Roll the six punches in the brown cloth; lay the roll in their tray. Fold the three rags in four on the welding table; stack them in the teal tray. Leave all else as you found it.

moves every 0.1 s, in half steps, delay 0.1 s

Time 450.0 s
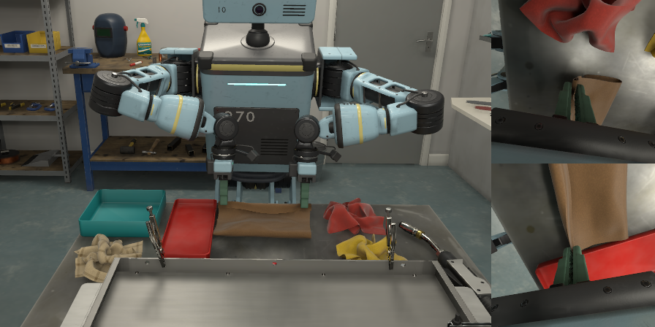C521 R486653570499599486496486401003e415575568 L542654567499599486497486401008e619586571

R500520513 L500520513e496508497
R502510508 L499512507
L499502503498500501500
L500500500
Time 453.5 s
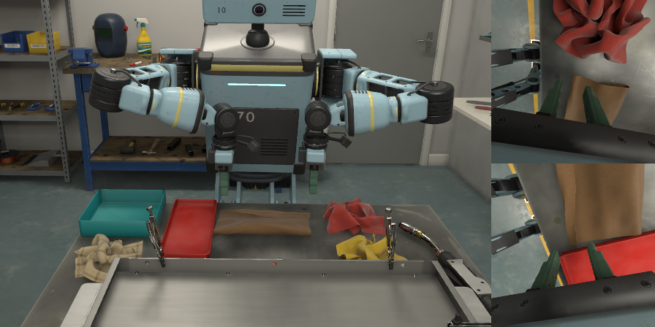C521 R487647579500600497496497400052e414572568 L551644575499600500487500401037e626580576

R500486469502500499509 L586458471500534500500
R500490469503500501500 L588464470502534499500
R500490469503500501505 L582468471501532497503
R501492475 L565478478499526498500
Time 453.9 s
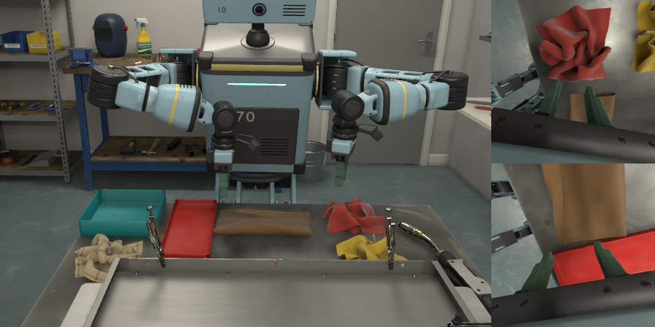C521 R487644572500600500497500400070e413570569 L569635569499600500463500407040e642575592

R499496480 L548484484500520500500
R499498489 L525492492
L509498495
hold
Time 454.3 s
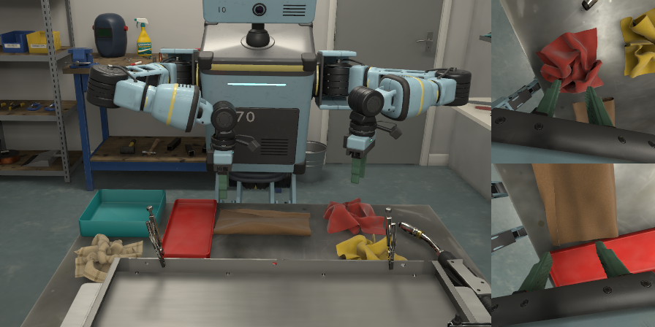C521 R487643569500600500496500400070e412570570 L578632566499600500452499412040e647575601

L500500500
R504500498500500500506
R521502489
R541502479500500500512
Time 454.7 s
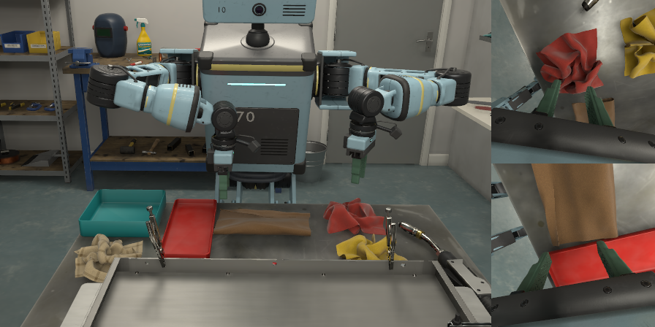C521 R488643568500600500496500400076e414570569 L578632566499600500452500412040e647575601

R560504471
R570506466500500500508e571504477
R576510463e577504478
R574510464497500499504
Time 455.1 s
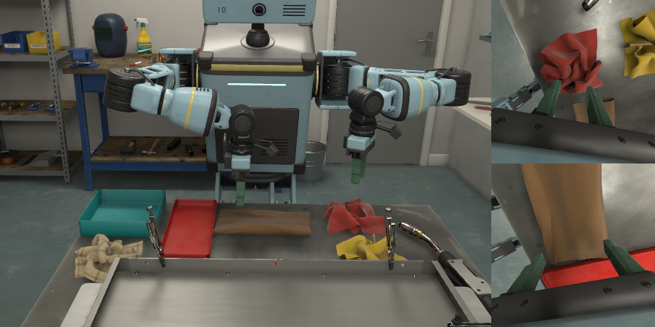C521 R500644562499600501496501400094e424571565 L578632566499600500452500412040e647575601

R564512471 L500500500500502500500
R553516477
R539530484
R525544492
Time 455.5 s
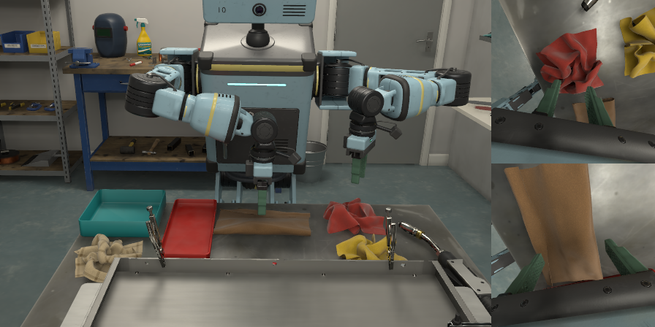C521 R513647556500600500496500400098e439574562 L578632566499600500451500413040e647575601

R512542496
R504534500
R502528499
R500526500
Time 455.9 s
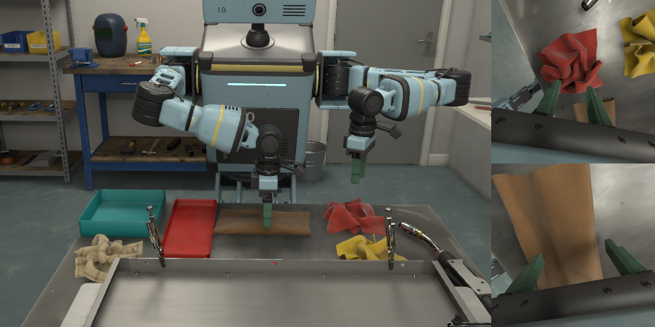C521 R516656555500600500496500400098e443579561 L578632566499600500451500413040e647575601

R498522501
R500520500
R500518500
R500514500
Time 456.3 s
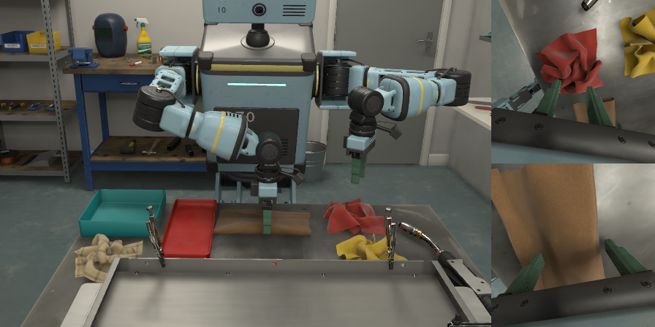C521 R516660555500600500496500400098e443582561 L578632566499600500451500413040e647575601

R500508500
R500506500
hold
hold
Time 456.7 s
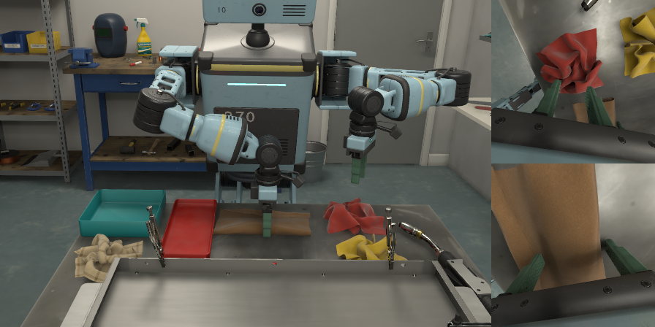C521 R516662555500600500496500400098e444583561 L578632566499600500451500413040e647575601

hold
R500500500500500500497
hold
R500500500500500500494
hold
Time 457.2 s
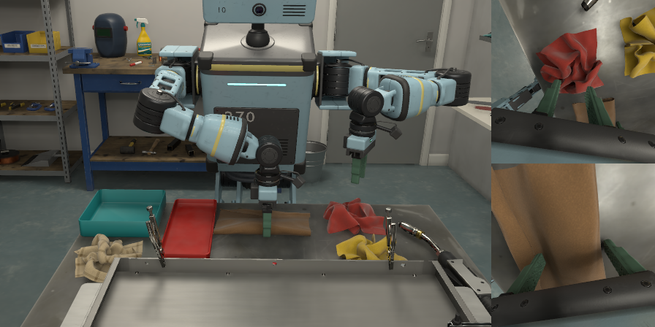C521 R516662555500600500496500400089e444583561 L578632566499600500451500413040e647575601

hold
hold
R499500498500500500494
hold
R500500500500500500497
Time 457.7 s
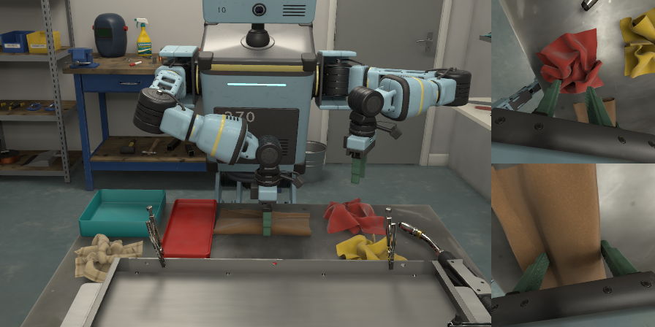C521 R516662555500600500496500400083e444583561 L578632566499600500451500413040e647575601

hold
R500500500
hold
R500500500500500500494
hold
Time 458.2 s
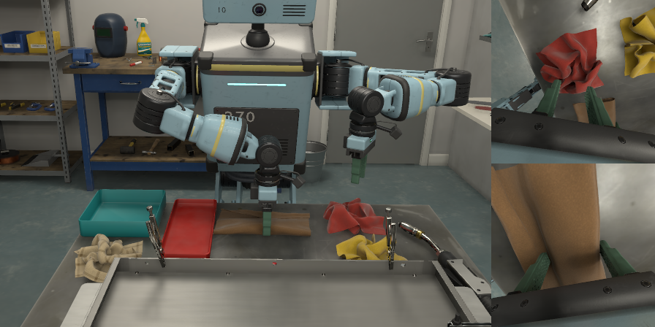C521 R516662555500600500496500400080e444583561 L578632566499600500451500413040e647575601

R500500500500500500497
hold
R499500498500500500494
hold
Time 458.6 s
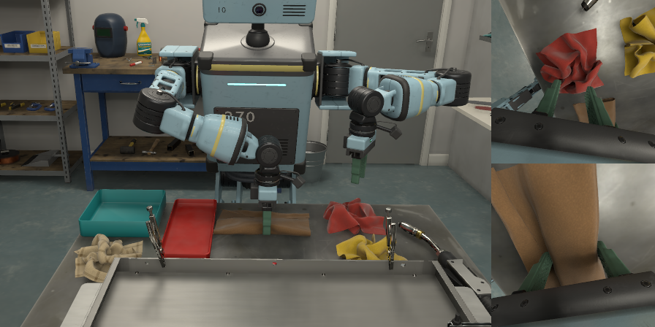C521 R516662555500600500496500400071e444583561 L578632566499600500451500413040e647575601

hold
hold
R500500500500500500494
hold
R499502498500500500496
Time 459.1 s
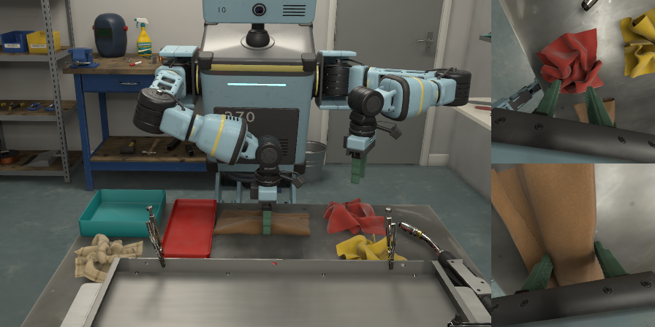C521 R516662555500600500496500400062e444583561 L578632566499600500451500413040e647575601

hold
R500500500
hold
R502500499500500500495
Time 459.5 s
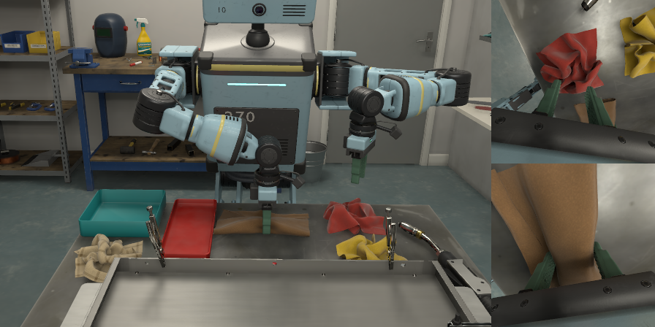C521 R516662554500600500496500400058e443584561 L578632566499600500451500413040e647575601

hold
R500500500500500500497
hold
hold
hold
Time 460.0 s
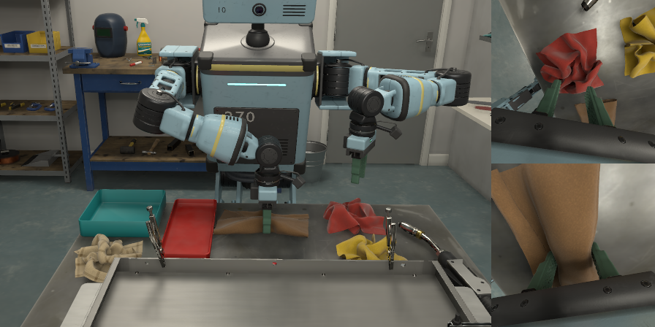C521 R516662554500600500496500400053e444584561 L578632566499600500451500413040e647575601

hold
hold
R499500498500500500495
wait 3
R500500500500500500504
hold
R499502498500500500504
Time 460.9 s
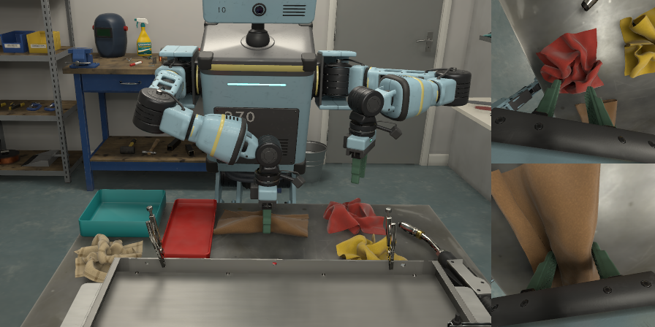C521 R516662554500600500496500400047e443583561 L578632566499600500451499413040e647575601

R500502500500500500494
R500500500
R500500500500500500496
hold
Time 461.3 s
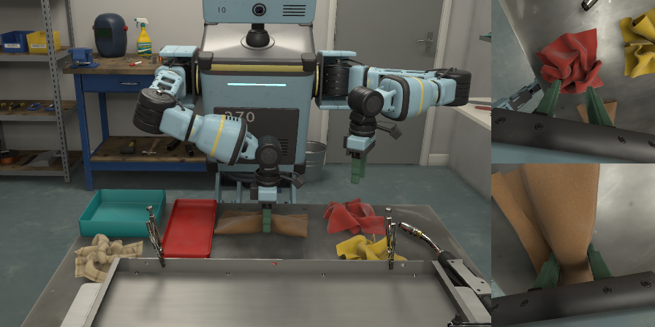C521 R516662554500600500496500400041e443584561 L578632566499600500451500413040e647575601

hold
R500500500500500500494
hold
R501500497500500500494
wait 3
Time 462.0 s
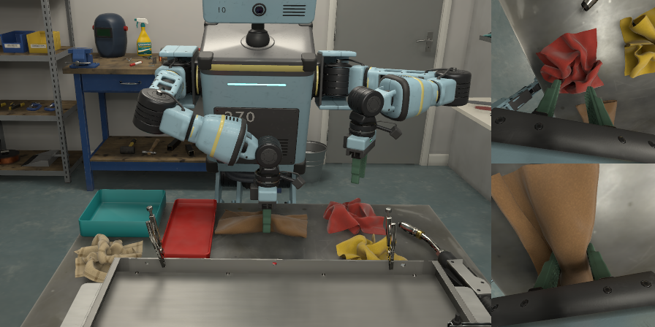C521 R516662554500600500496500400040e444584561 L578632566499600500451500413040e647575601

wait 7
R500498500
R500494500
R500490500
R500486500500500500504
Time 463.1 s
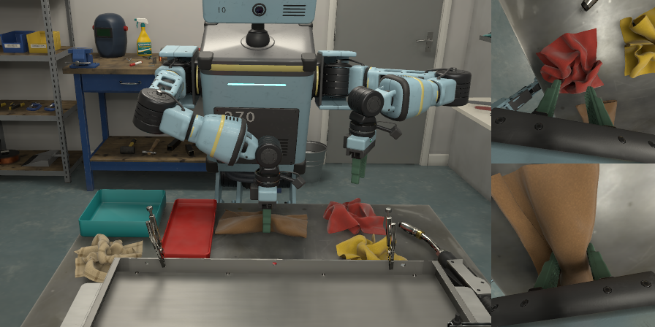C521 R516662554500600500496500400039e444584561 L578632566499600500451500413040e647575601

R500484500
R502480499
R500478500
R498480501500500500494
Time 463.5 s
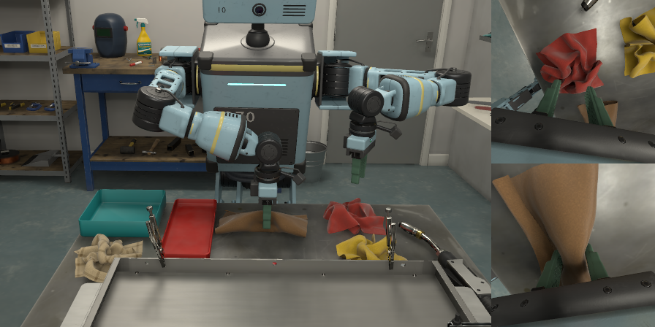C521 R516659554500600500496500400033e443582561 L578632566499600500451500413040e647575601

R497480499
R499478498500498500494
R497472499500494500500
R496464500501490502497
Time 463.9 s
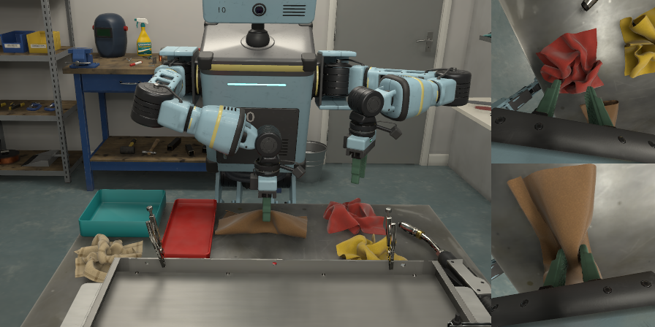C521 R516654554500600500497500400021e442579561 L578632566499600500451500413040e647575601

R493460499501486502500
R490460498500484500500e488472502
R495474498e492478502
R497492499
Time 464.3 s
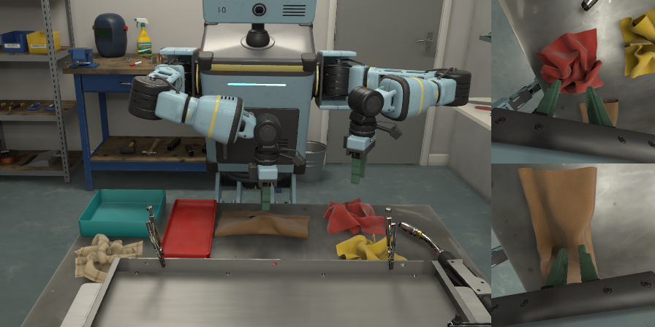C521 R514646554500600500507500400018e440574562 L578632566499600500451500413040e647575601

hold
R500500500
hold
R502500508500502500493
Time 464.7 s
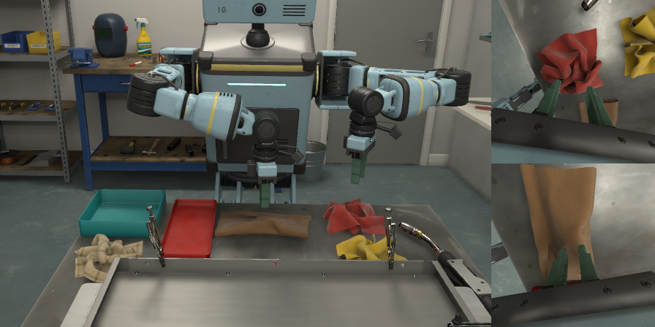C521 R514645553500600500507500400018e440573562 L578632566499600500451500413040e647575601

R505506527500506500500
R508512546500510500484
R509518556500514500500
R508526554500512500500
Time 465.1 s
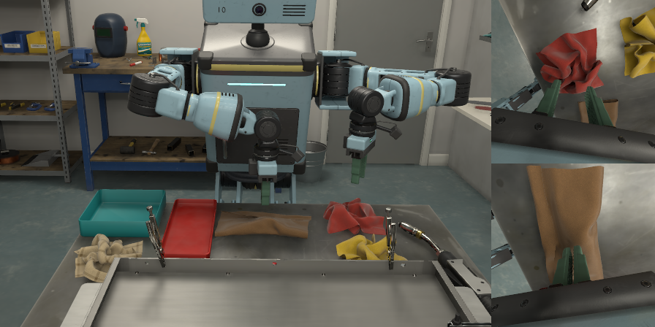C521 R515646560500600500502500400000e441574562 L578632566499600500451500413040e647575601

R506536542500508500500
R503544528
R503548514
R501544506
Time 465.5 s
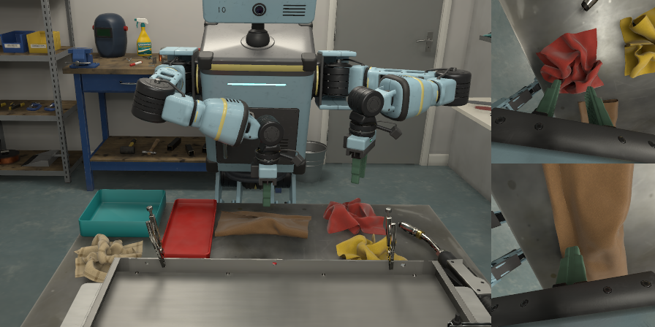C521 R516655568500600500497500400000e444579561 L578632566499600500451500413040e647575601

R501534502
R500522500
R500516500
R500510500
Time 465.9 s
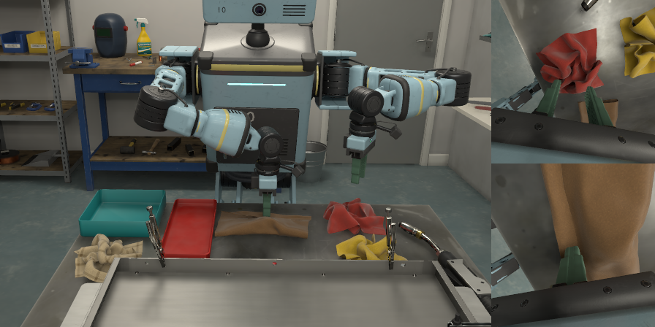C521 R516661569500600500497500400000e444582561 L578632566499600500451500413040e647575601

R500506500
R500504500
hold
hold
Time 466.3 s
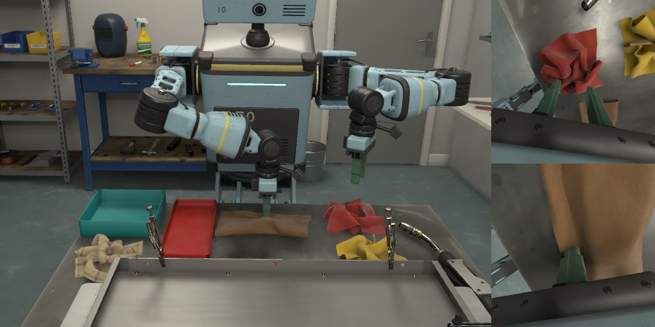C521 R516663569500600500497500400000e445583561 L578632566499600500451500413040e647575601

R499502503
R499502507
R499502512
R500502513e504494500
R501500515
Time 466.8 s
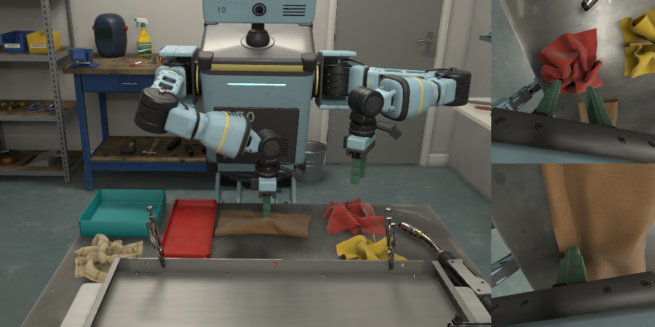C521 R516663570500600500497500400000e445583561 L578632566499600500451500413040e647575601

R501502515
R501502515
R499500516
R500502518
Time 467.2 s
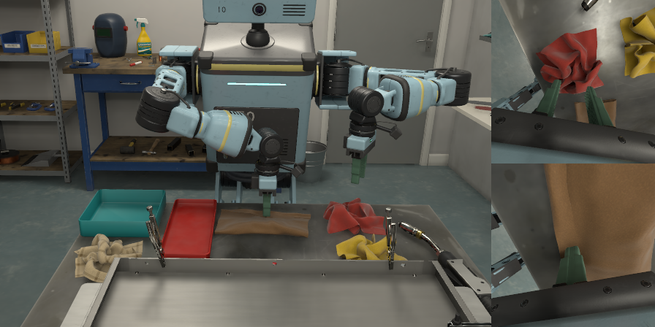C521 R517663573500600500497500400000e446583561 L578632566499600500451500413040e647575601

R499502516
R499500516
R501502515
R502502512
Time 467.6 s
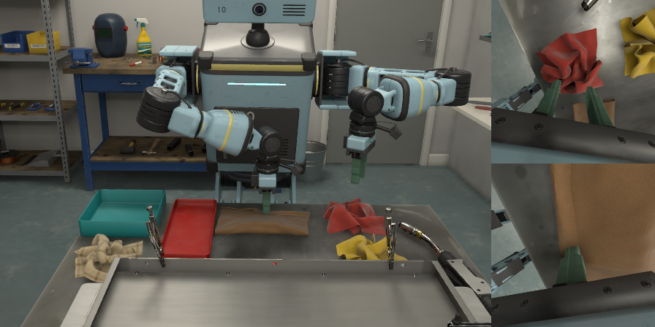C521 R517663577500600500497500400000e446583561 L578632566499600500451500413040e647575601

R501500511
R500500509
R499496507
R500488504
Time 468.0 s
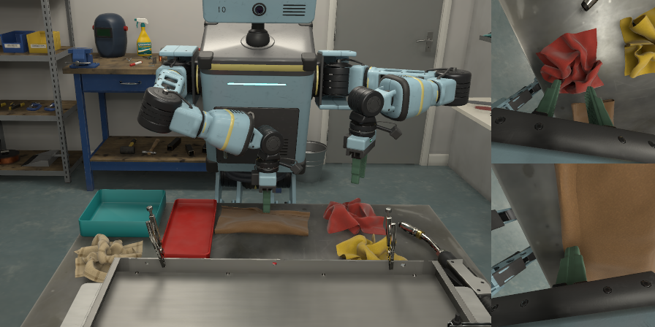C521 R517663579500600500497500400000e447583561 L578632566499600500451500413040e647575601

R501478502500500500511
R500466496
R499456485500500500540
R500446464500500500540
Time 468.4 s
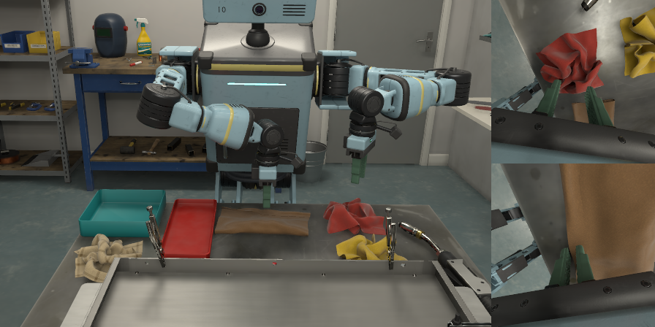C521 R517657579500600500497500400018e446580561 L578632566499600500451500413040e647575601

R498446445500502500540
R499464433500502500540
R499484433500500500540
R497496443500500500530
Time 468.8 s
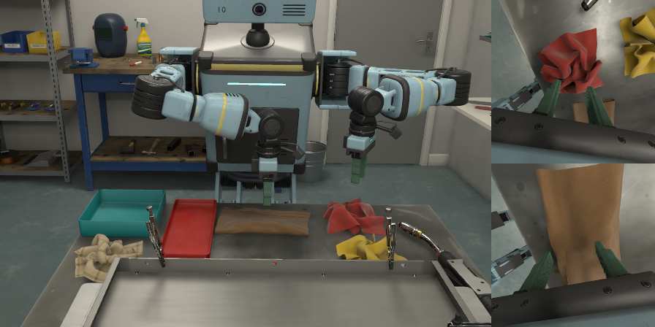C521 R516648567500600500496500400075e443575561 L578632566499600500451500413040e647575601

R499498455
R501500475
hold
hold
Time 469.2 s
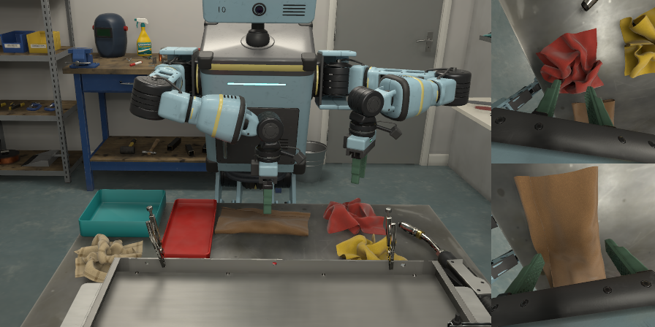C521 R516647559500600500496500400098e442575562 L578632566499600500451500413040e647575601

hold
R500510491
R500520482
R499528480e506510499
R500528482
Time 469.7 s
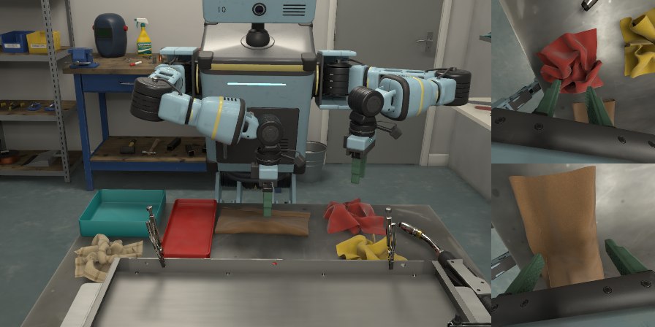C521 R516649557500600500496500400098e442576561 L578632566499600500451500413040e647575601

R499526489
R500524496500500500500
R498524501
R498524501
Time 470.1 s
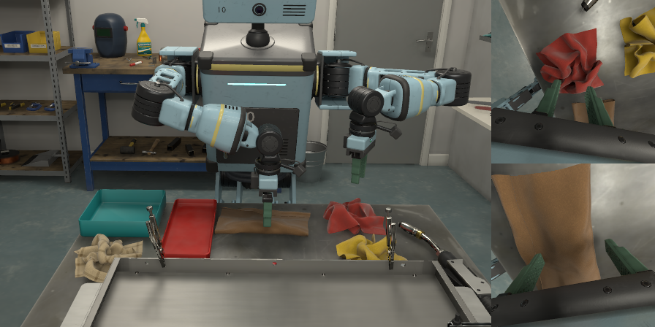C521 R516655555500600500496500400098e443579561 L578632566499600500451500413040e647575601

R500522500
R500520500
R500518500
R500516500
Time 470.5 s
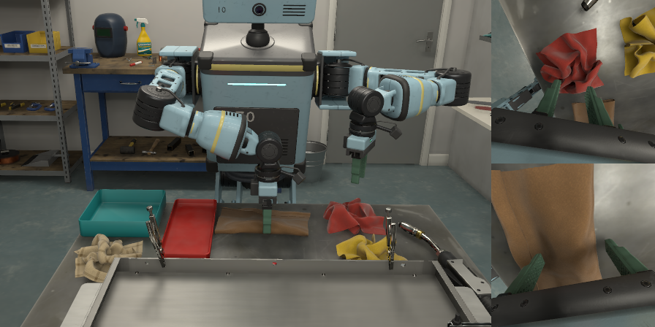C521 R516660555500600500496500400098e443583561 L578632566499600500451500413040e647575601

R500512500
R500508500
hold
hold
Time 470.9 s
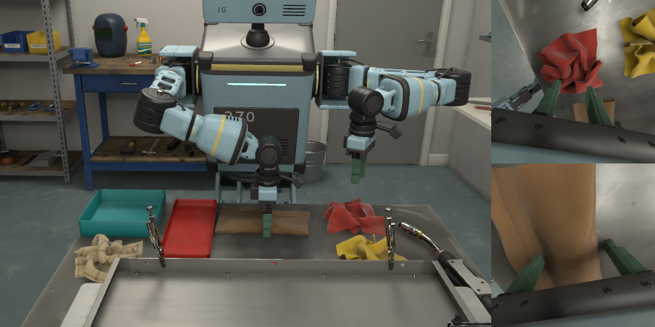C521 R516663555500600500496500400098e444584561 L578632566499600500451500413040e647575601

hold
R500500500500500500496
hold
R500500500500500500495
hold
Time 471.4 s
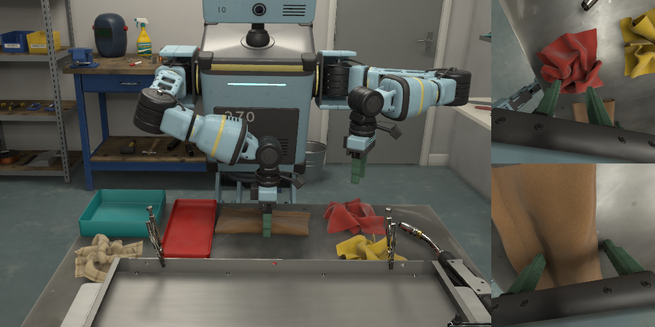C521 R516663555500600500496500400094e444584561 L578632566499600500451500413040e647575601

hold
hold
R500500500500500500492
hold
hold
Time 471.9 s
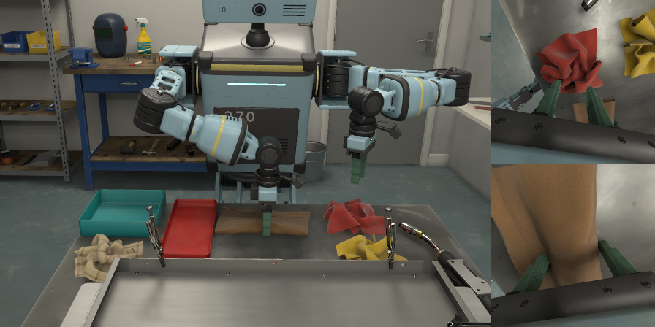C521 R516663555500600500496500400081e444584561 L578632566499600500451500413040e647575601

hold
R501500497500500500492
hold
R499500498500500500497
hold
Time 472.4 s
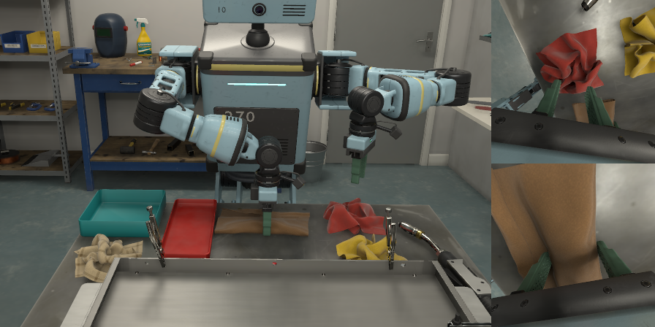C521 R516663555500600500496500400073e444584561 L578632566499600500451500413040e647575601

R500500500500500500493
hold
R502500499
hold
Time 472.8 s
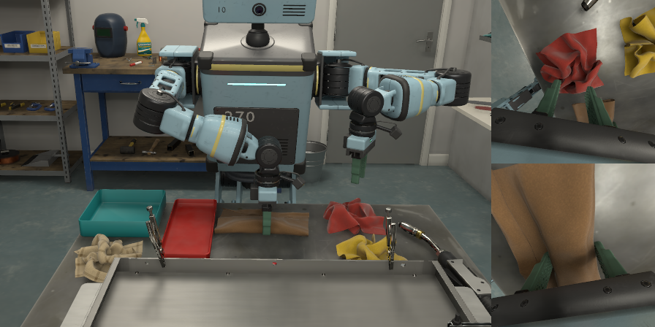C521 R516663555500600500496500400066e444584561 L578632566499600500451500413040e647575601

R500500500500500500490
R499500498500500500490
R499502498500500500497
hold
